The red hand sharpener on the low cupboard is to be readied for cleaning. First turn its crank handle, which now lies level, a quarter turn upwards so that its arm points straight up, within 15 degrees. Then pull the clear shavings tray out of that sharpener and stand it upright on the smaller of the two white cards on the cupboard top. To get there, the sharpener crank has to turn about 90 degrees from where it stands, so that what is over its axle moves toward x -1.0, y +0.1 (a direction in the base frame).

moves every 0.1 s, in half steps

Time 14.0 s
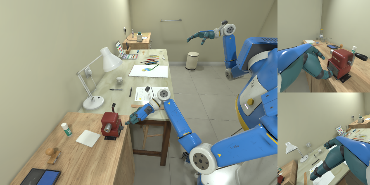C536 R596564487423542453446496584096t515488623i521606624m504606625e674620466 L478628367423563511528518594032t515486624i515421625m506456574e558631316

L489528479530476497500
L489524481526478496500
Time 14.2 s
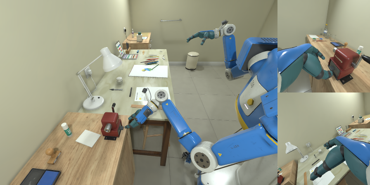C536 R596564487423542453446496584096t515488623i521606624m504606625e674620466 L477631365422562511520507598032t515486624i515421625m506456574e560632318

L494514489516486498500
L499504494
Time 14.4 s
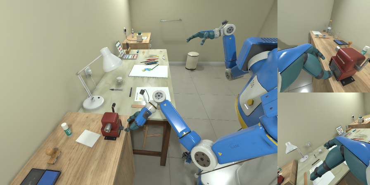C536 R595563487423542453446496584096t515488623i521606624m504606625e674620466 L476634364423562511514500599032t515486624i515421625m506456574e561632320

hold
hold
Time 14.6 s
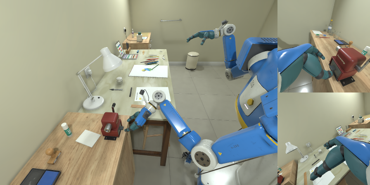C536 R596563487423542453446496584096t515488623i521606624m504606625e674620466 L476634364422562511513500599032t515486624i515421625m506456574e561632320

hold
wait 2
L490506500t500495500i500505500
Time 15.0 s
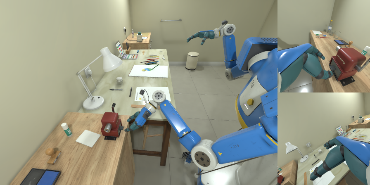C536 R595563487423542453446496584096t515488623i521606624m504606625e674620466 L476634364422562511514500599032t515486624i515421625m506456574e561632320

L478514499
L468522501t500495500
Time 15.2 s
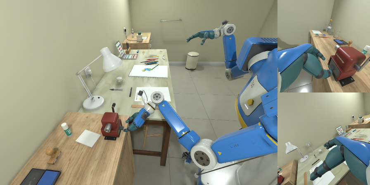C536 R596563487423542453446496584096t515488623i521606624m504606625e674620466 L473636364422562510514500599026t515482624i515425625m506456574e560632320

L466524503t500496500i500504500
L470524503t500496500i500504500
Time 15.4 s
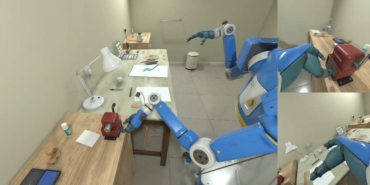C536 R595563487423542453446496584096t515488623i521606624m504606625e674620466 L470639365422562510514500599023t515480624i515427625m506456574e559631321

L478518501i500504500
L488508498t500496500i500504500
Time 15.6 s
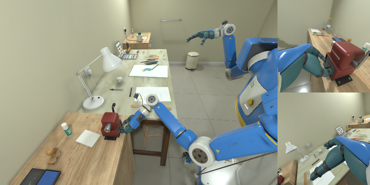C536 R595564487423542453446496584096t515488623i521606624m504606625e674620466 L467640365422562510513500599020t515478624i516430625m506456574e559630322

L496502499t500496500i500504500
L500498498t500496500i500504500
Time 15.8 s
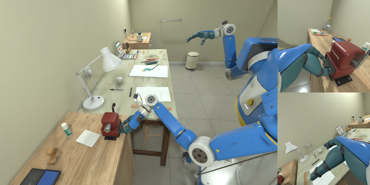C536 R595563487423542453446496584096t515488623i521606624m504606625e674620466 L467641365422562510513500599016t515476624i516432625m506456574e559630322

Lt500496500i500504500
Lt500496500i500504500
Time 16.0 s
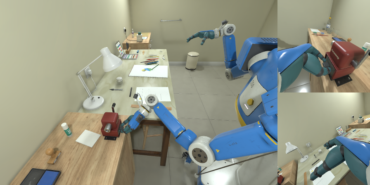C536 R596563487423542453446496584096t515488623i521606624m504606625e674620466 L467641365422562511514500599013t516474624i516434625m506456574e559630323

Lt500496500i500504500
Lt500496500i500504500
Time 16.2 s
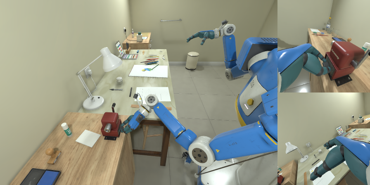C536 R595563487423542453446496584096t515488623i521606624m504606625e674620466 L467641365422562511514500599010t516471624i516436626m506456574e559630323

Lt500496500i500504500
Lt500497499i500504499
Lt500490497i501510497m500500498
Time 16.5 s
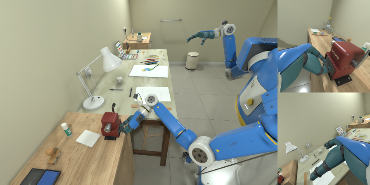C536 R596563487423542453446496584096t515488623i521606624m504606625e674620466 L467641365422562511514500599009t516471625i515437626m506456574e559630323

Lt501483494i502516494m500500497
Li503516494m500500497
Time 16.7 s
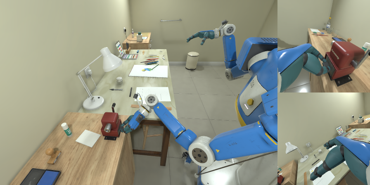C536 R595563487423542453446496584096t515488623i521606624m504606625e674620466 L467641365422562511514500599007t515470624i515438625m506456572e559630323

Lt502482495i503517494m500500497
L510496497i503517494m500500497
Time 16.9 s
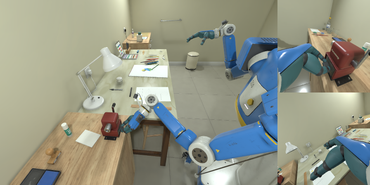C536 R595563487423542453446496584096t515488623i521606624m504606625e674620466 L467641365422562511514500599007t515470624i516438625m506456570e559630323

L523496494m500500497
L543498491t502482494m500500497
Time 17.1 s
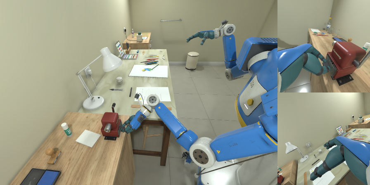C536 R595564487423542453446496584096t515488623i521606624m504606625e674620466 L470641365422562511514500599007t515470624i516438625m506456568e560631322

L561498489e527522478
L573498487500500502500m500500497e534526473
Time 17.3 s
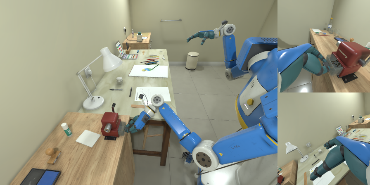C536 R595563487423542453446496584096t515488623i521606624m504606625e674620466 L476641364422562511514500599007t516469624i516438625m507456567e563634320

L579498488501500506500e540530472
L579500488501500508500m500500497e544530473
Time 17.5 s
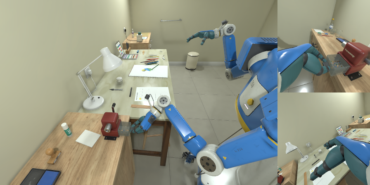C536 R595564487423542453446496584096t515488623i521606624m504606625e674620466 L484641363421560511514500599007t516469624i516438625m507456565e566636317

L575498489501500510500
L565498488501500510500
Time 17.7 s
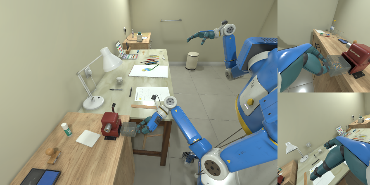C536 R596563487423542453446496584096t515488623i521606624m504606625e674620466 L491640362419558512514500599007t516469624i516438625m507456564e571639314

L555498490501498508500
L543496489501500504500
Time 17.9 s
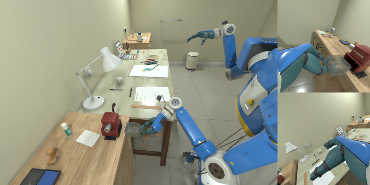C536 R596563487423542453446496584096t515488623i521606624m504606625e674620466 L496640361418555511514500599007t516469624i516438625m507456563e575641312

L535492489
L519482479500506500500
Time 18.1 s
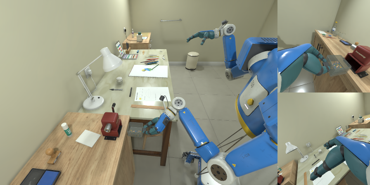C536 R595564487423542453446496584096t515488623i521606624m504606625e674620466 L500640360418556512515500599007t516469624i516438625m507456563e577642310

L497466470500510500500
L477450457500516500500e503500465
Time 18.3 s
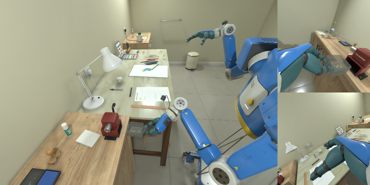C536 R596564487423542453446496584096t515488623i521606624m504606625e674620466 L499636357418555516519500598007t516469624i516438625m507456563e577642307

L464436447500522500500e511504468
L456428438500524502500e511504466
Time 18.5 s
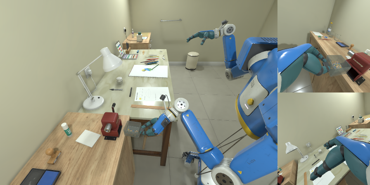C536 R595564487423542453446496584096t515488623i521606624m504606625e674620466 L495630352420556522527500596007t516469624i516438625m507456563e578643304

L456424434500526502500e491494457
L453422432500526502500e474484445
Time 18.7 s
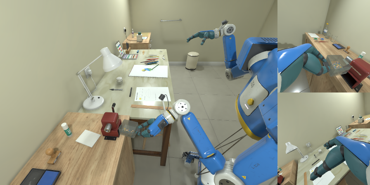C536 R596563487423542453446496584096t515488623i521606624m504606625e674620466 L490622346422555529535500594007t516469624i516438625m507456563e578642300

L453422432500526500500e467478442
L448426435500528500500e463474445
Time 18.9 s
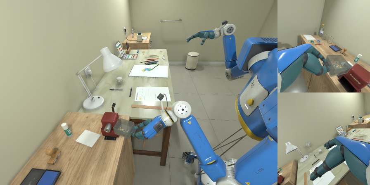C536 R595563487423542453446496584096t515488623i521606624m504606625e674620466 L485615339425556536544500590007t516469624i516438625m507456563e574640294

L442430440500530502500e463470445
L429444448500530502500e462466447
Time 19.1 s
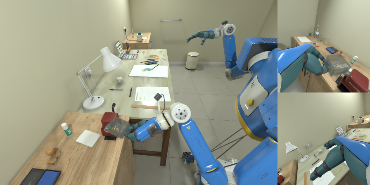C536 R595563487423542453446496584096t515488623i521606624m504606625e674620466 L479608334429555544553500585007t516469624i516438625m507456563e571637289

L415466458502530500500e463464455
L403490474502528500500e465466467
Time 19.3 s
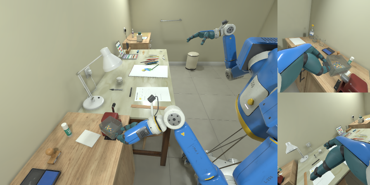C536 R596563487423542453446496584096t515488623i521606624m504606625e674620466 L470606331434555551561500579007t516469624i516438625m507456563e567634284

L397512489500526500500
L397528499500524502500
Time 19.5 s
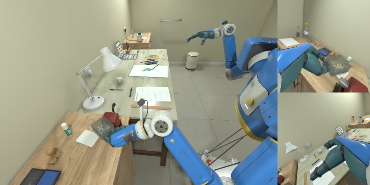C536 R595563487423542453446496584096t515488623i521606624m504606625e674620466 L460607331439556557568500573007t516469624i516438625m507456563e563631282

L395534504500524502500
L400538507500524500500
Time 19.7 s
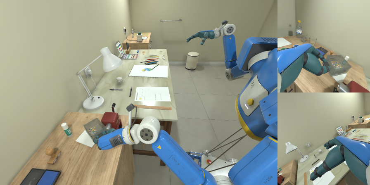C536 R595563487423542453446496584096t515488623i521606624m504606625e674620466 L450611331444555562574500567007t516469624i516438625m507456563e560628282

L405542512500524500500
L416546519500520500500
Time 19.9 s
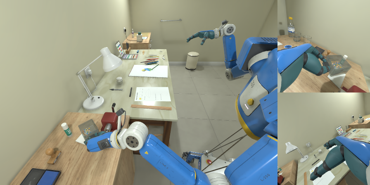C536 R595563487423542453446496584096t515488623i521606624m504606625e674620466 L441615333449555566579500561007t516469624i516438625m507456563e555624283

L433548522500512500500
L450550528500506500500e474486528
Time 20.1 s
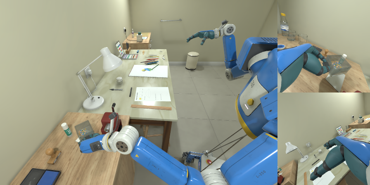C536 R595563487423542453446496584096t515488623i521606624m504606625e674620466 L434619335452555568581500558007t516469624i516438625m507456563e551622285

L465554536
L471554537
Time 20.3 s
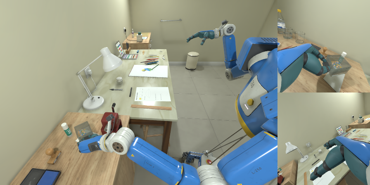C536 R595563487423542453446496584096t515488623i521606624m504606625e674620466 L431625339452555568582500558007t516469624i516438625m507456563e549621288

L473554538
L477548534
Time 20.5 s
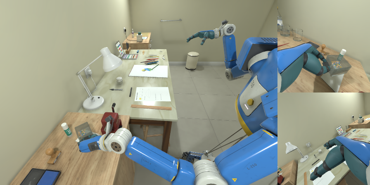C536 R595563487423542453446496584096t515488623i521606624m504606625e674620466 L428630343452555568582500558007t516469624i516438625m507456563e548621292

L484536527
L492522515
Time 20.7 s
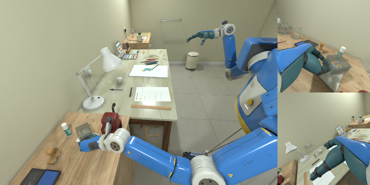C536 R595563487423542453446496584096t515488623i521606624m504606625e674620466 L426634345452555568582500558007t516469624i516438625m507456563e547621296

L499508506
hold
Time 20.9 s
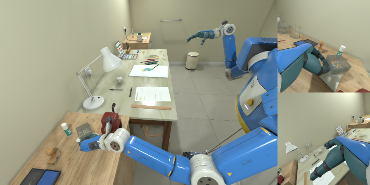C536 R595563487423542453446496584096t515488623i521606624m504606625e674620466 L426635346452555568582500558007t516469624i516438625m507456563e547621297

hold
hold
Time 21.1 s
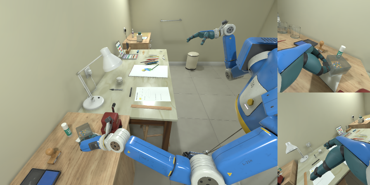C536 R595563487423542453446496584096t515488623i521606624m504606625e674620466 L426635346452555568582500558007t516469624i516438625m507456563e547621297

hold
hold
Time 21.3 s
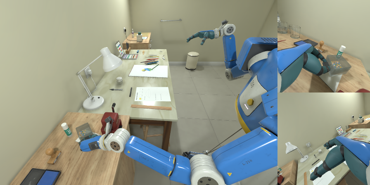C536 R595563487423542453446496584096t515488623i521606624m504606625e674620466 L426635346452555568582500558007t516469624i516438625m507456563e547621297

hold
hold
L500506498
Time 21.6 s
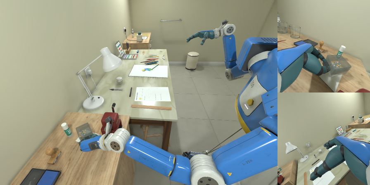C536 R595563487423542453446496584096t515488623i521606624m504606625e674620466 L426635346452555568582500558007t516469624i516438625m507456563e547621297

L502516498
L502522500500498500500
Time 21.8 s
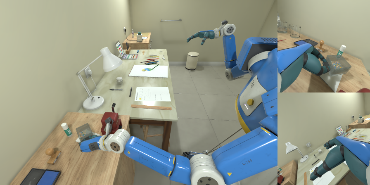C536 R595563487423542453446496584096t515488623i521606624m504606625e674620466 L426636346452555568582500558007t516469624i516438625m507456563e547621297

L502524500
L502522500
